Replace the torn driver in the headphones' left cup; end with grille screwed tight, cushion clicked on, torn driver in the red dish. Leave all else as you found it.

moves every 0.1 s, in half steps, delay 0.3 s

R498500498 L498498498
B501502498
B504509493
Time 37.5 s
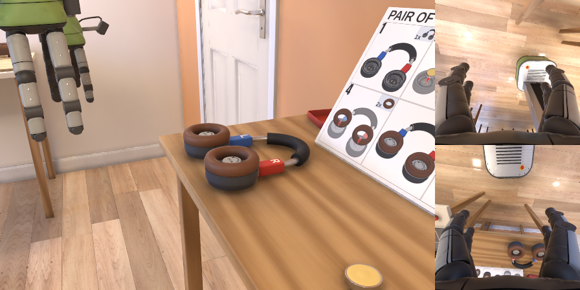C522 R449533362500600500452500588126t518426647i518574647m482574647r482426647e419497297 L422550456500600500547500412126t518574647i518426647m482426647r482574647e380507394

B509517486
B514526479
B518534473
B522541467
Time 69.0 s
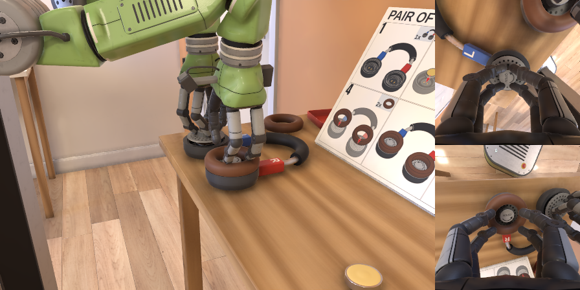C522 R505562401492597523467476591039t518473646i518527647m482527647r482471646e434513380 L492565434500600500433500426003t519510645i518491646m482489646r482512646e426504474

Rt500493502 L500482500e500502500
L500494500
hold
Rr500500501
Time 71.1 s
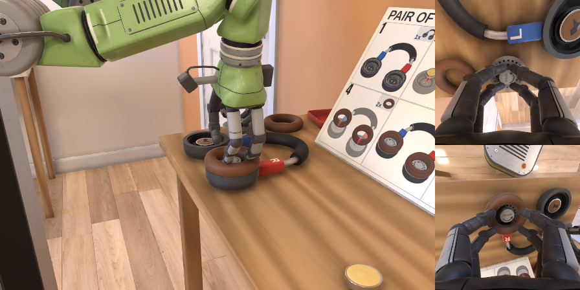C522 R505562401492597523467476591038t518473646i518527647m482527647r482473647e434513380 L510572460499600500403499477003t519510645i518491646m482489646r482512646e435511474

Lt499514502i500485501m500487501r500512501
Lt500514502i500484501m500486501r500513501
Lt500509501i500488501r500512501
Lt500506500i500495500m500496500r500509500
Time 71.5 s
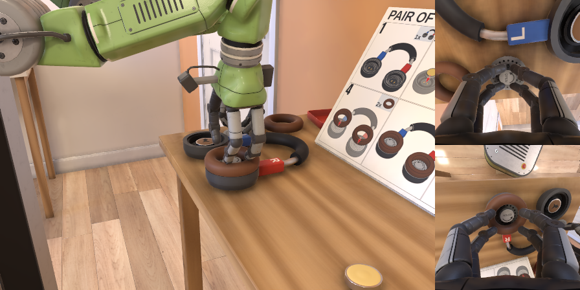C522 R505562401492597523467476591039t518473646i518527647m482527647r482472647e434513380 L510575460500600500402500478011t519514645i518488645m482486645r482514646e435512474

Li500499500r500507500
Lt500501500
Lt500497499i500503499m500504499r500496499
Rr500498500 Lt500492499i500509498m500509498r500489498
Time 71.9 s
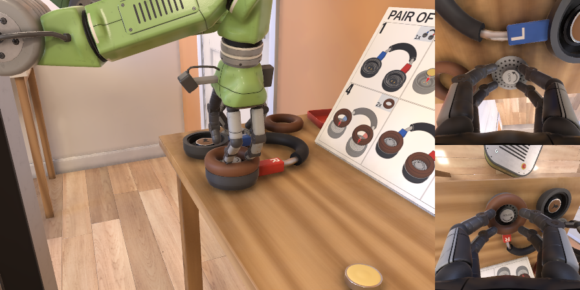C522 R505562401492597523467476591039t518473646i518527647m482527647r482472647e434513380 L510575460500600500402500478035t518526647i518475646m482475646r482525646e435512474

Lt500490497i500513496m500513496r500484496
Lt500492498i500511497m500511497r500487497
Lt500505501i500493502m500493502r500506502
Rt500493501r500499501
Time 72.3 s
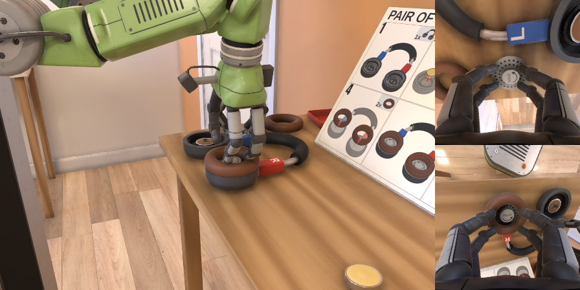C522 R505562401492597523467476591039t518473646i518527647m482527647r482472647e434513380 L510575460500600500402500478031t518524646i518478645m482478646r482524646e434513474

Li500490503r500510503
R494510500t500499501i500498500m500498500r500502501 L500496500t500504501i500494501m500494501r500505501
R498496494t500503500i500493499m500493499r500507499 L500480500t500505501i500492501m500494501r500507501
R505484482t500513497i500480494m500480494r500520494 L498460496i500495500m500495500
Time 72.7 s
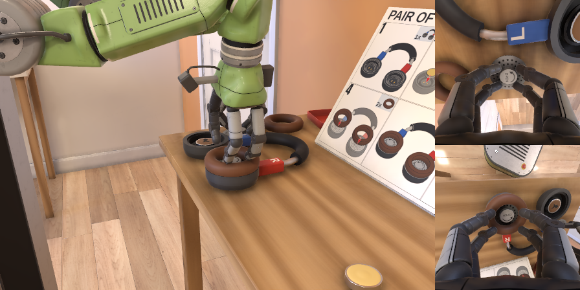C522 R505562401492597523467476591039t518473646i518527647m482527647r482472646e434513380 L510575460500600500402500478028t518523646i518479645m482479646r482521646e434513474

R521478455t500523492i500469487m500469487r500531487 L487440483t500502500m500497500r500503500
R534482430498500498500t500498501i500506502m500506502r500495502 L472432466t500496500i500503500m500504500r500496500e488478497
R543490414492500496500 L457450443t500495500i500505500r500494500e480484497
R545494415488500495500 L450476433t500495500m500505500e478490497
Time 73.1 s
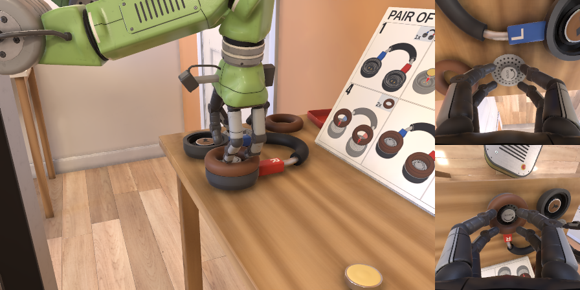C522 R505561400491597524467475591026t518477646i518519645m482519645r482480645e435512379 L510571459500600500402500478042t518529647i518471647m482472647r482528647e434511474

R527498450 L467494456t500495500i500505500m500505500r500494500e488496499
R507500484 L489500485t500496500i500505500m500504500
Ri500501500r500499500 Lt500498499i500502499r500497499
Lt500495498i500507498m500508498r500492497
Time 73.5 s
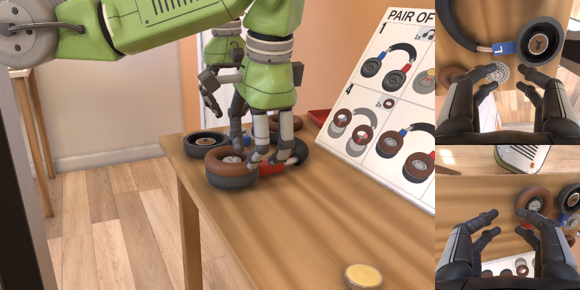C522 R515558382493598519466479592032t518476647i518524647m482524647r482477647e444510376 L501561448500600500402501478033t518524647i518475646m482476647r482524647e429508474

R498498500500500500500t500498500i500502500m500502500r500498500 L496498500t500499500i500502500m500501500r500499500
R507498484 L489498489r500501501
R518498465 L479500475t500502501
R529500444496500498500 L470502460
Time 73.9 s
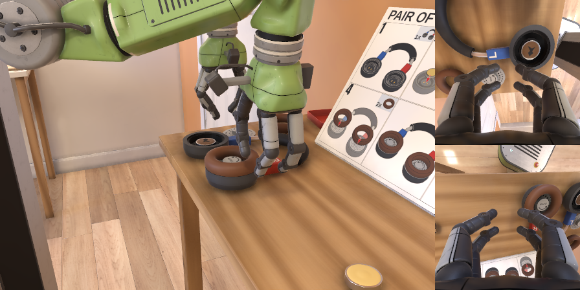C522 R516558381493598519466480592034t518475647i518525647m482525647r482475647e444510376 L501561447500600500402500478024t518519646i518480646m482481646r482519646e430507474

R539500426492500498500 L463502452r500501500
R545498417488500495500 L462502458
R545496413484500493500 L472502468
R545498413484500493500 L485502483
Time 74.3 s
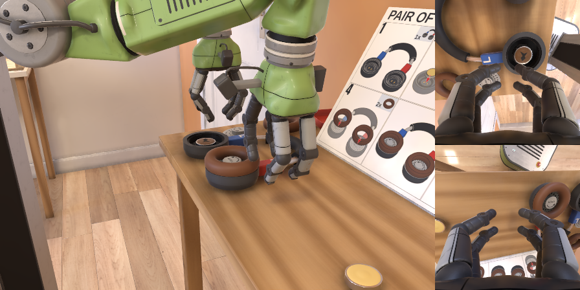C522 R520558374493598518466481592037t518473647i518527647m482527647r482474647e449509374 L498561442500600500402500478024t518520646i518480646m482481647r482519647e428507474

R547498415484500493500 L492500496
R547504417484500493500
R543512422484500493500
R527524448
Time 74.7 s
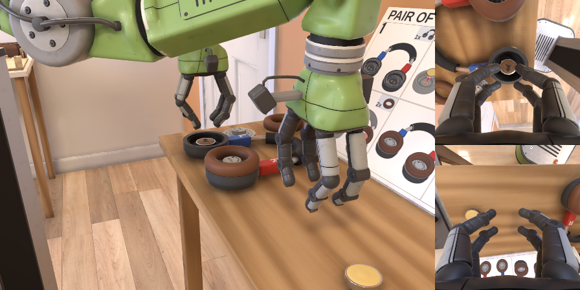C522 R531558353496600508465491593037t518473647i518527647m482527647r482474647e461508367 L492561435500600500402500478024t518520646i518480646m482481647r482520647e426507474

R512530475
R502520492
R498506500
hold
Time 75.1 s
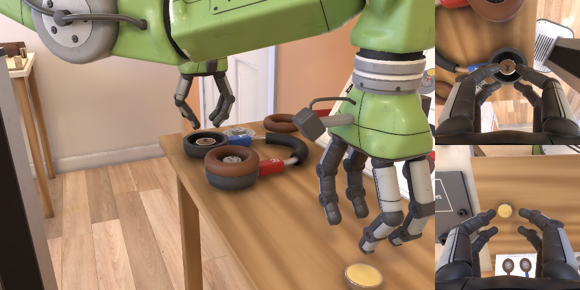C522 R539561340499600501465498594037t518473647i518527647m482527647r482474647e467507363 L492561435500600500402500478024t518520646i518480646m482481647r482520647e426507474

hold
L500500500
hold
R500500502
